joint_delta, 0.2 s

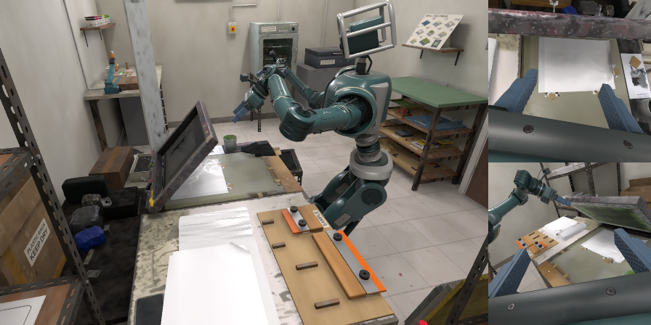R joints 43 41 -1 92 -55 88 -43, 467 -229 375, 7 100 -7, 100 -8 -5, 110. L joints 104 63 -79 127 -116 95 77, 474 277 319, 68 19 -71, 29 -96 2, 80. Torso joints 373. Base. Camera 88 1324 701, 28 -84 -47, -95 -31 -2

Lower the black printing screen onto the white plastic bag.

L531531537407616545415480 B500500500
